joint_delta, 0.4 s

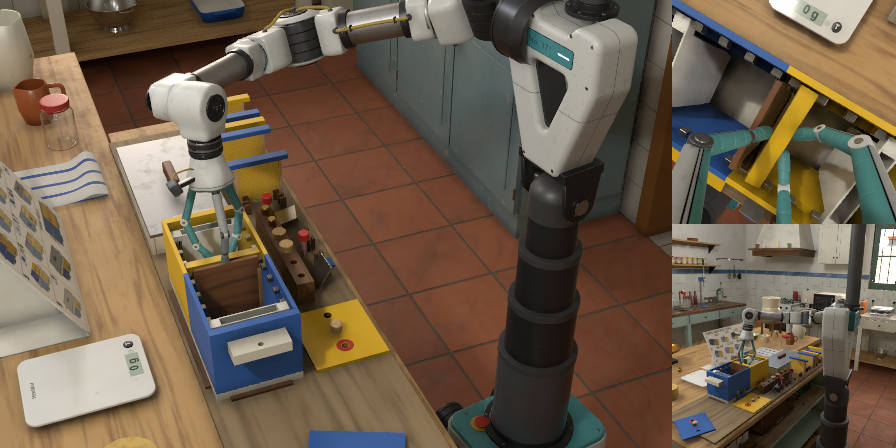R joints 67 46 -65 80 -100 88 -53, 594 -215 146, 2 16 -99, -14 -98 -17, 24, tips 0 -22 201, 14 9 199, -15 8 199. Torso joints 424. Base. Camera 1084 1137 1212, -39 -72 -57, -87 48 -2

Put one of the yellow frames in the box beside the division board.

R500500500500500500500511t500496500i507503499m493503499 B500500500
